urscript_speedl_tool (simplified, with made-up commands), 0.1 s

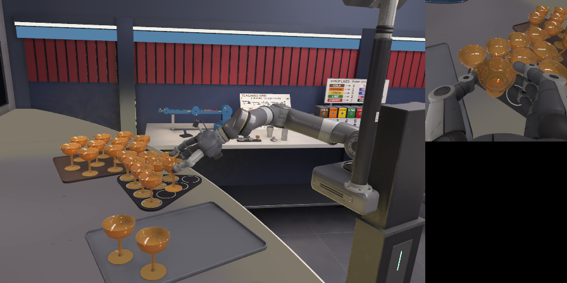R -110 437 1177, -82 57 -3, -3 0 100, 74, tips 0 -48 176, 30 43 178, 0 49 179, -30 43 178. Base. Camera 575, 1 29 96, 100 -3 0

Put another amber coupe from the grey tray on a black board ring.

speedl(in_tool([0.000, 0.000, 0.000, 0.00, 0.00, 0.00]), a=5)
rq_move(156)
set_thumb([0.000, 0.000, 0.000])
set_index([0.000, 0.000, 0.000])
set_middle([0.000, 0.000, 0.000])
set_ring([0.000, 0.000, 0.000])
set_base([0.000, 0.000, 0.00])
